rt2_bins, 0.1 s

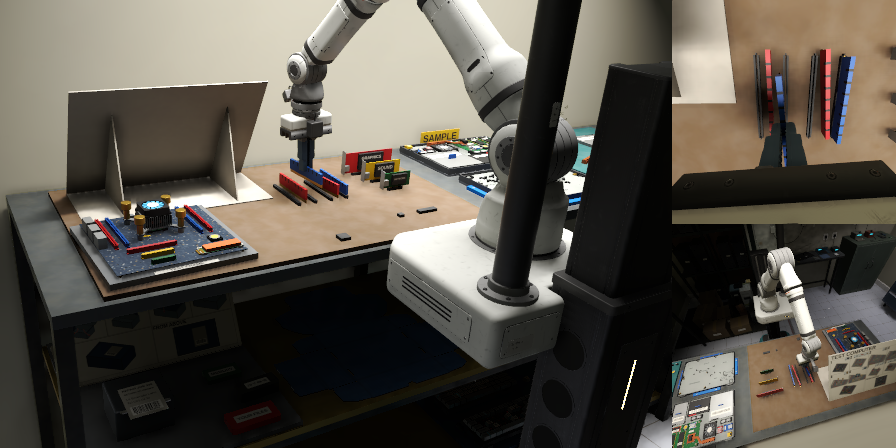R 617 119 939, 1 -4 -100, 10 -99 4, 5. Base. Camera -696 832 1430, 78 -48 -39, -50 -86 6

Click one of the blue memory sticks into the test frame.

0 123 148 130 129 128 127 255 128 128 128
